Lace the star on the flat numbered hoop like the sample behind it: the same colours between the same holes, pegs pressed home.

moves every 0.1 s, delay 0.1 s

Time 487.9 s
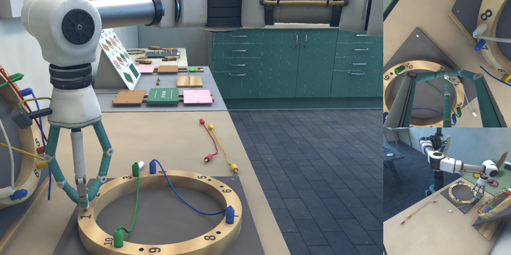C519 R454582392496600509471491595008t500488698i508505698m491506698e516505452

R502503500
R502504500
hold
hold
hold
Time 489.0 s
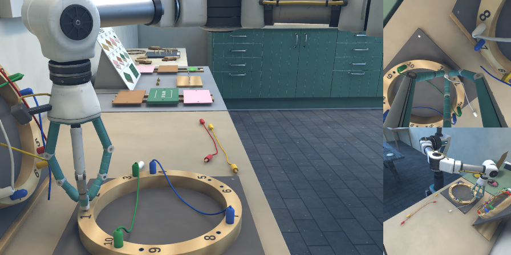C519 R454581392498600505471495596012t500486698i510505699m489506699e517505453

R501488500t500501500
R501494499t500500501i503502501m498501501
Rt500499501
Rt500499501i499500501m500500501
Rt500503501i496498500m503498500
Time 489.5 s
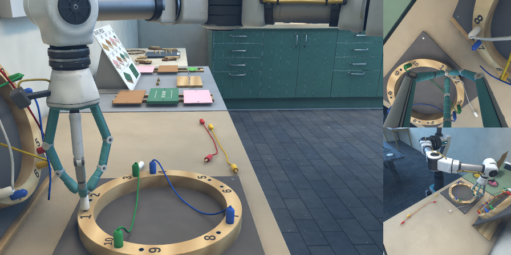C519 R454577392499600500471500596014t500486699i511506699m489507699e518504455

Rm504498500
Rt500504500i496497500m504498500
Rt500505500i496498500m504498500
Rt500505500i496498500m504498500
Rt500505500i496498500m504497500
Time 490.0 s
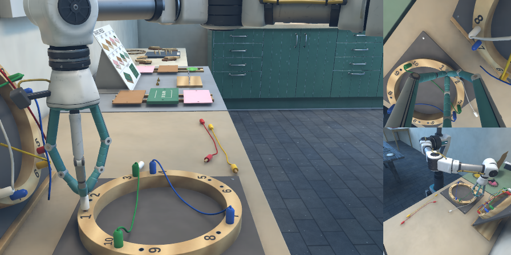C519 R454577392499600500471500596001t500493700i505503700m494504700e518504455

Rt500505500i495497500m504497500
Rt500506500i494497500m505497500
R501502500t500507499i494496499m506496499
R502506500t500505498i494496497m505496497
R502511500t500510496i488492494m511493495
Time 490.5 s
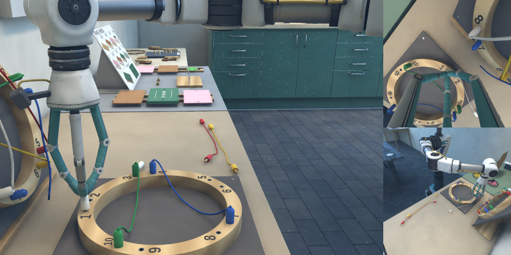C519 R454577392499600500471500596000t500495701i505503702m495504701e518504455

R502515501500500499500
R501517501
R500518502
R501514501
hold
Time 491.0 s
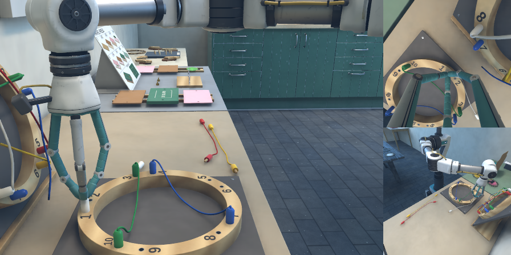C519 R455579392499600499471501596000t500496700i505504701m495505700e518506455

hold
R501506500t500508498i489492496m510492496
R501499499t500507498m509493496
R501498499t500503499i494495497m505495498
Rt500494499i503500498m497500498
R502498499t500489500i508504499m492503499
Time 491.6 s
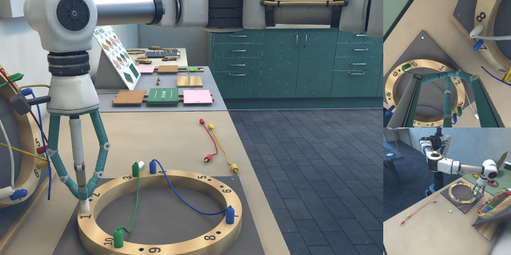C519 R454579392500600500471500596000t500496700i505504701m495504701e518506455

Rt500489500i509505499m491504499
hold
Rt500498500
hold
R501500499
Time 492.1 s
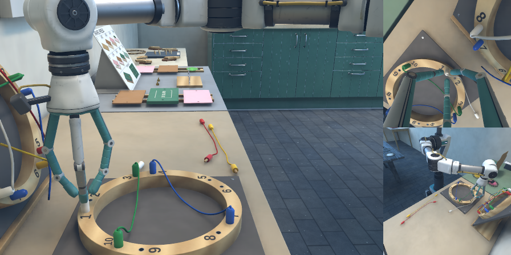C519 R455579392500600500471500596020t500484700i514508699m486508699e518505455

R501505499
R501510499
R501511499
R501508499
R501504499
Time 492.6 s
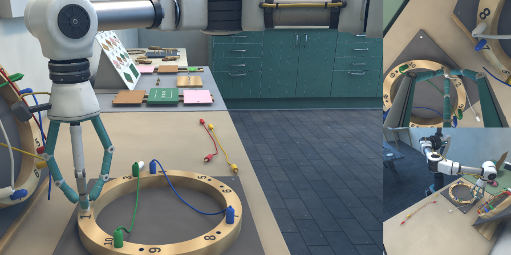C519 R454582392500600500471500596020t500484700i514508699m486508699e517507455

hold
hold
Rt500503500i498498500m502499500
Rt500505500i496497500m504498500
hold
Rt500503499i496498499m503498499
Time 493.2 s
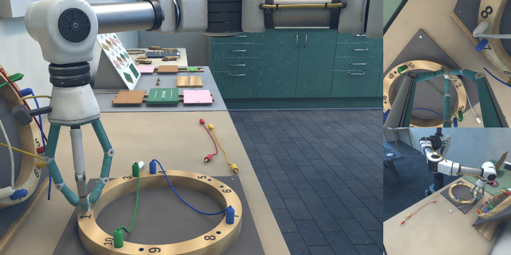C519 R454583392500600500471500596013t500487700i511506699m488507699e518507455

Rt500503499m503498499
R502497499t500504499i496498499m504498499
R502495499
R501494499
Ri496498498
hold
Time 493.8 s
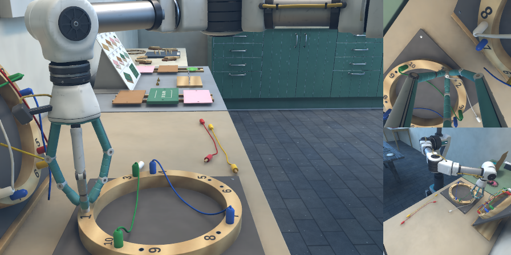C519 R455582392500600500471500596011t500489700i511506700m490507699e518507455

hold
R502487500t500502499i497499499m502498499
R503476502500503502500t500501500i499500500m501499500
R505465508499512509500t500499500i501500500m499500500
R508464513497523517500t500493501i506503501m494504501
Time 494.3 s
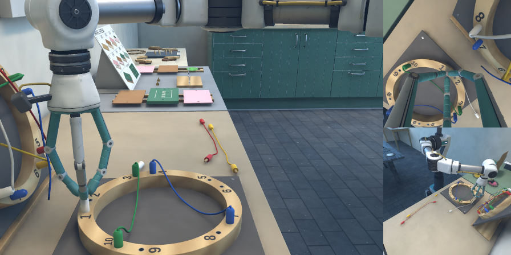C519 R455577392499600500473500596008t500490699i509505699m491505699e518505456

R510470517494531522500t500493500i506503500
R512478519491534524500i504503500
R512486520488535524500e531495547
R511489520485535524500
R511493521483535522500
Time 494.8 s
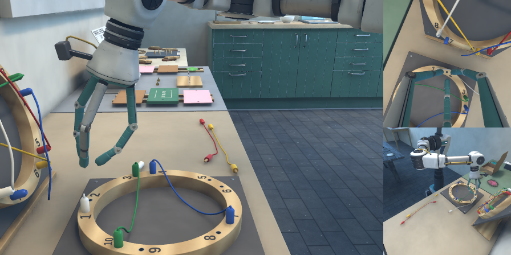C519 R456566400463593497520511597023t500482700i515509699m485509700e529499476

R511495522480534521500
R511497524478534519500
R511498525476533517500
R511499525474533515500
R510500526472533513500
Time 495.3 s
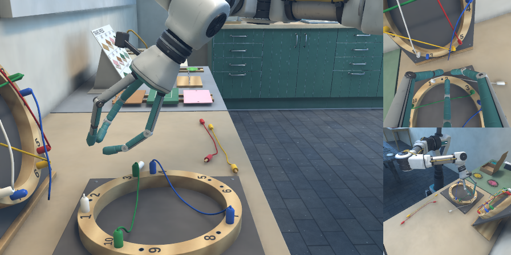C519 R459563413433574497558554561023t500482700i515509699m485509700e546505495

R510501526471533510500
R509501527470533507500
R509501527470533503500e525507516
R508502527471534500500e520504513
R508503527472535496500e513501507
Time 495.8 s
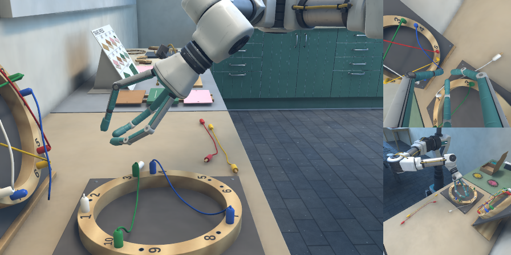C519 R462564424425567501567575503023t500482700i515509699m485509700e556510502

R507505526474535493500e508503504
R507505525477536490500
R506506523479537488500
R505508520482539486500
R504511519485540485500
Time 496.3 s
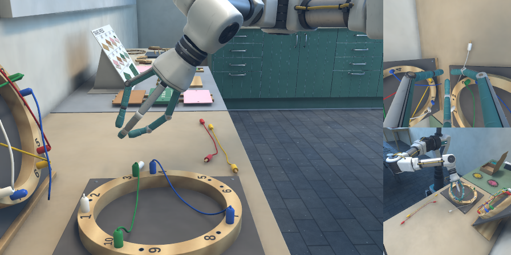C519 R466568438441580514556552436023t500482700i515509699m485509700e557511502

R503512517489540484500
R503514516493541483500e470503479
R502516513497541483500
R500517511500541484500
R499519508504539485500
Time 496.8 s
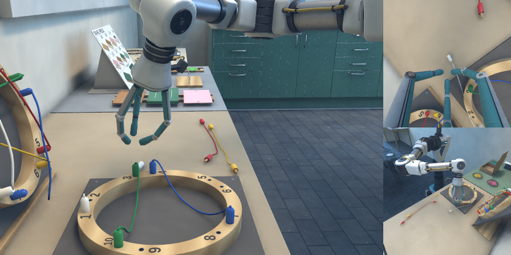C519 R469576446479593531515534407023t500482700i515509699m485509700e543513491

R498519507506536487500e466500465
R497520506507529490500e472493469
R496518507506521493500e480492477
R498515507504512496500e489497486
R498512505
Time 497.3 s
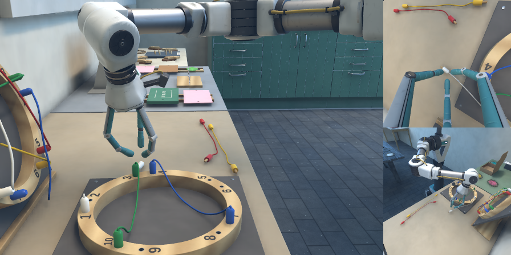C519 R470584450508591541483541411023t500482700i515509699m485509700e532512480

R499507503
hold
hold
hold
hold
R500507503
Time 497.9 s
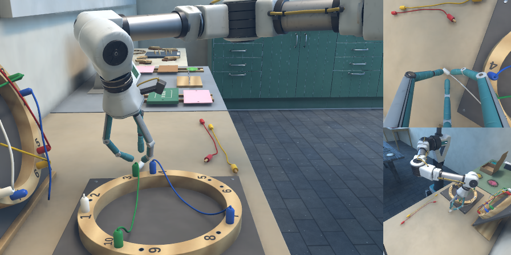C519 R469587451509591541481542411023t500482700i515509699m485509700e531512478

R499516506
R499519507
R499516505
R500509503
R501505501
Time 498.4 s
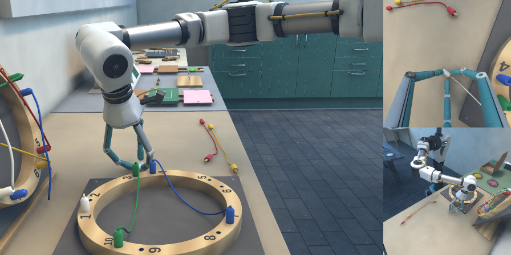C519 R468594454509591541481542411023t500482700i515509699m485509700e531515479

hold
hold
R501500501
R501500502m499501500
R502500503
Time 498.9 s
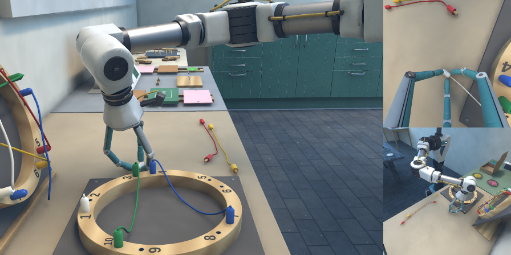C519 R468595454509591541481542411022t500482699i515509699m485509699e532515479

R502500503
R502500502
Rm499500500
hold
Ri497498500m503498500
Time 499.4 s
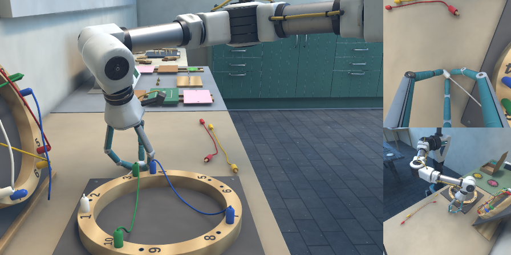C519 R469595455509591541481542411023t500482699i515509699m485509699e532515480

hold
Ri497498500m503498500
Rt500501500i500499500m500501500
Rt500504499i497499499m502499499
Ri498499499
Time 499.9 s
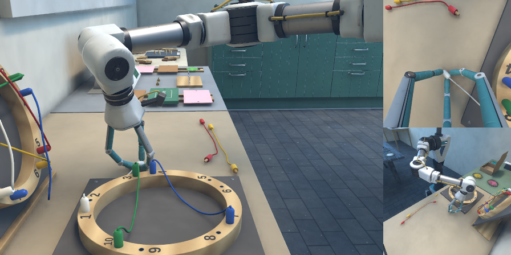C519 R469595455509591541481542411018t500482700i512507699m488507699e532515480

R501497499t500503499
R501493499
R501487499
R501482499i498499499m503499499
R501481499t500501500i498499500m502499500
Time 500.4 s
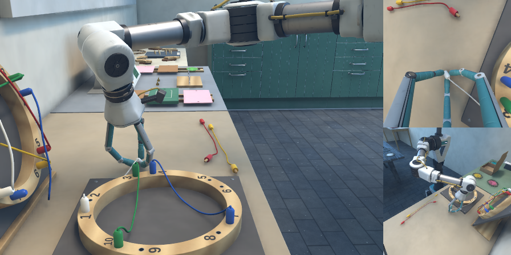C519 R469593455509591541481542411014t500485699i511506698m489506698e532515480

R501484499
R501489499
Rt500502500m501499500
Ri498499500
Rm502499500
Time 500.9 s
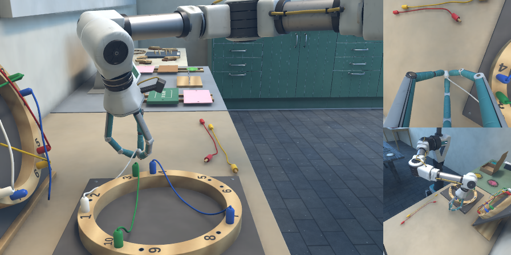C519 R469588455509591541481542411012t500486699i510506699m490506699e532513480

hold
Rt500502500i498498499m503498499
R501498499
R501492498500498501500t500507498i492495497m508495497
R501481496499496501500t500512496i486492494m514492494
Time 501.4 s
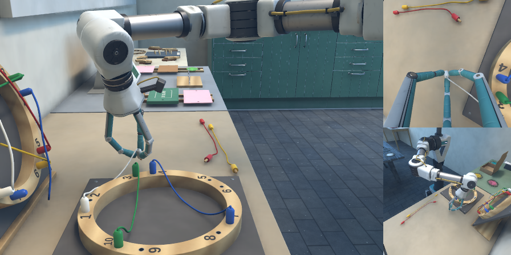C519 R469587455509591541481542411011t500486699i509505699m491505699e532512480

R502469494496487503500t500514494i482490492m517490492
R503460492493475505500
R505455490492465508500
R506453489493461510500t500512496
R506454487496459510500
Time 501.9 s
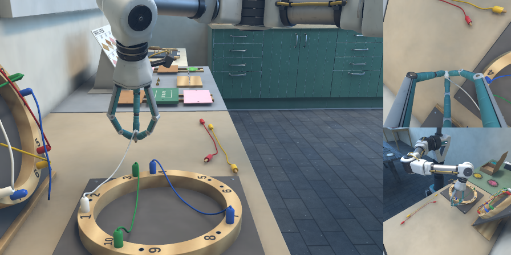C519 R468573452489594534509534407008t500488698i508505698m492505698e539507488

R506455486499459511500
R506456483502459512500e533488525
R507457481505459513500e532489522
R508458479508460513500e528489517
R508459477511461512500e525494516
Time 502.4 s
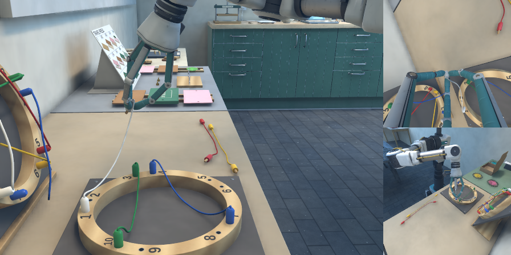C519 R468553444456588517557542429009t500488698i508505698m492505698e553501500

R509460473514462512500e519493511
R510462470516463512500
R512466466519464512500
R514469463521464511500
R515474459523465509500
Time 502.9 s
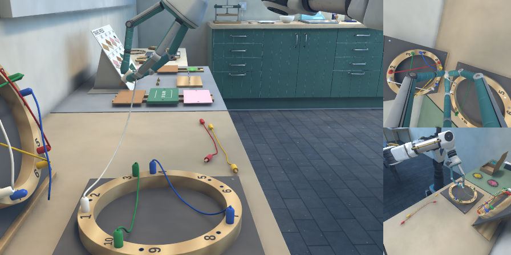C519 R471536431434575504573566483008t500488698i508505698m492505698e561497504

R517478457524466508500
R520484455525468506500
R522489454527468505500e482486487
R524495455528469503500e478484481
R526500456529469501500e477482479
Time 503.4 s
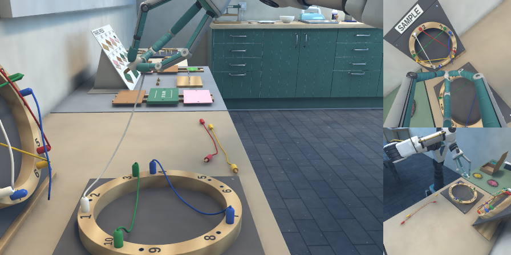C519 R478527411427568495559567546008t500488698i508505698m492505698e554492499

R527504458529469498500e476482475
R529508459529469496500
R529513462528469494500
R528518465528469493500
R527522469527468491500
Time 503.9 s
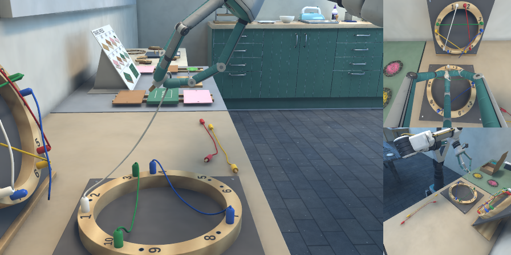C519 R492533391434575493523529593008t500488698i508505698m492505698e539482484

R526524471526468489500
R524528474525468487500
R521531476524467486500e481501475
R518533479522466485500
R516535482520465484500
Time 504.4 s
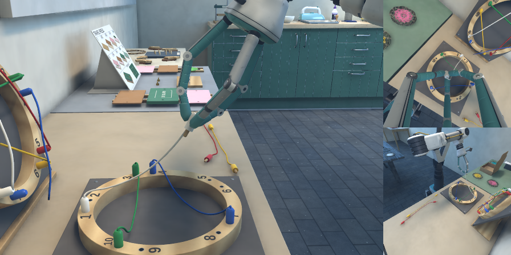C519 R502545381451587496480493598008t500488698i508505698m492505698e531481473

R513537485518465482500
R511539487516464481500
R508539490513465481500
R506537493511467482500
R504534496508472484500
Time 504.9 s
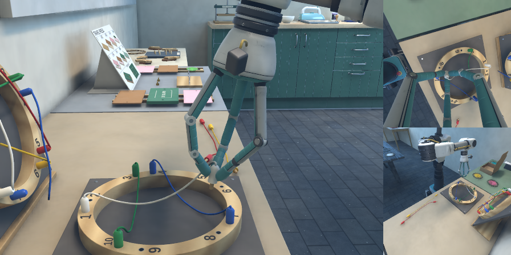C519 R509565375482598501425485565008t500488698i508505698m492505698e522491463

R502530498505479488500
R502524500503487493500
R501518502501493497500
R501511502
R501506501
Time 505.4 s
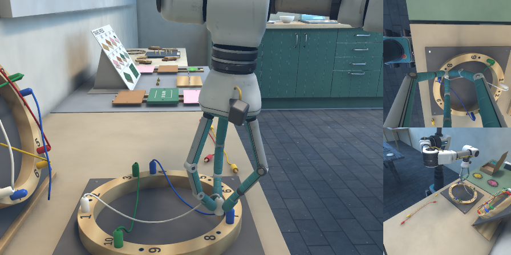C519 R510575375493600503412492547008t500488698i508505698m492505698e520497461

hold
hold
hold
hold
hold
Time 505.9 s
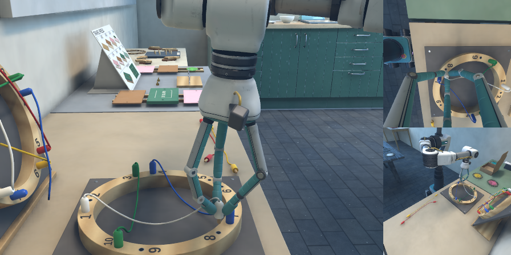C519 R510577376493600503412492547008t500488698i508505698m492505698e521498462

hold
hold
hold
R501502499
R501505499500500501500
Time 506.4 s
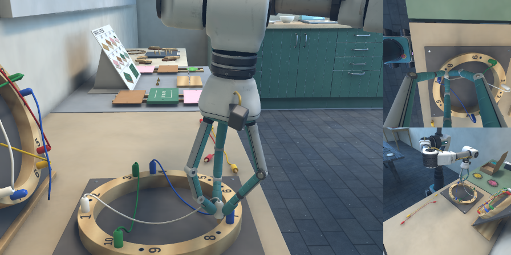C519 R510576376493600503412492547008t500488698i508505698m492505698e521498462

R501508499e501501503
R501508499500500501500
R502506499
R502505499
R501504500
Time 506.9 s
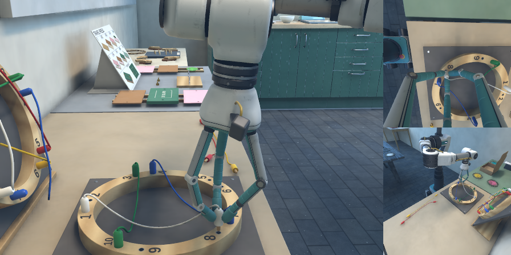C519 R510580376492600503412491547008t500488698i508505698m492505698e521499461

R501505500
R501506500
R501506500
R501505499
R501503499
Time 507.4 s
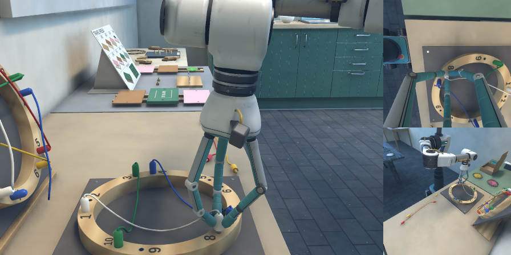C519 R510582376492600503412491547008t500488698i508505698m492505698e521500462

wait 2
R501500499t500506498i492495497m508495497
R502498499t500501500i500500501m500500501
R501494499499500498500t500499500i501500500m499500500
R501489499498500496500
R500485499498500494500
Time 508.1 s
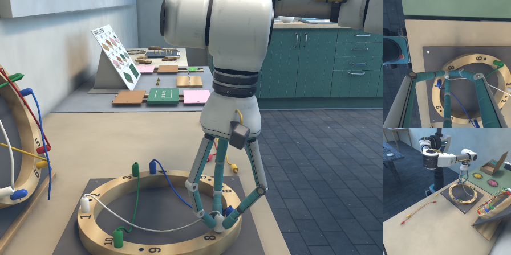C519 R511582376492600503412492547012t500487698i510506699m490506699e521500462

R500484499498500494500
R500489499499500495500i500501500m500501500
Rt500500501i502502501m498501501
Rt500499501i503502501m497502501
Ri500499501m500499501
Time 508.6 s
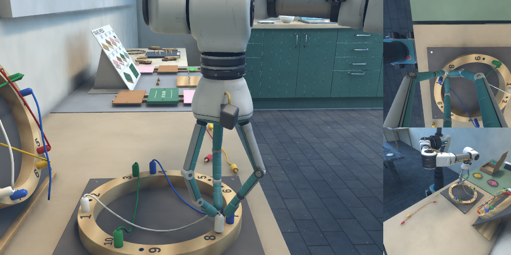C519 R511577376500600500412500547012t500486698i510506699m490506698e521500463

Rt500503501i497498501m503498501
Ri496497500
Rt500504500i495497500m505497500
Rt500506500i495497500m505497500
Ri495497500m505497500
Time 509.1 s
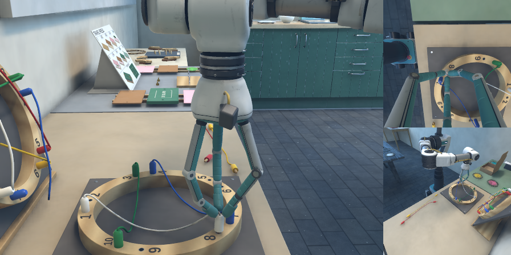C519 R511577376500600500412500547004t500490700i507504700m493504700e521500463

Rt500505500i495497500m505497500
R501501499t500506499i494497499m506496499
R501504499t500507500i493496499m507496499
R501507500t500507499
R501508500t500504498i494497497m506496497
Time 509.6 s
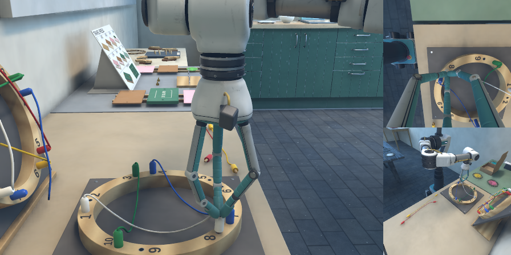C519 R511578375500600500412500547000t500495701i505503701m495503701e521500463

R500510501t500509496i488493494m512492494
R500510500i487492494m513492494
R501508500t500509497
hold
hold
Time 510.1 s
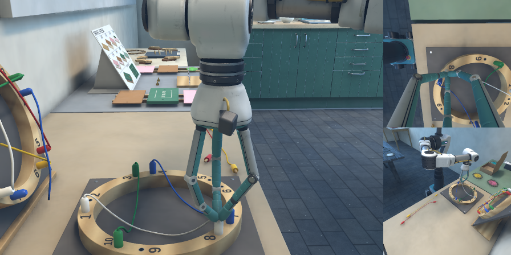C519 R511579376500600500412500547000t500496700i505504701m495504701e521501463

R501502499t500508498i488492496m512492496
R501499499i489493496m511492496
R502498499t500503499i494495497m506495497
Rt500495499i503501498m497500498
R502499499t500489499i508504498m491504498
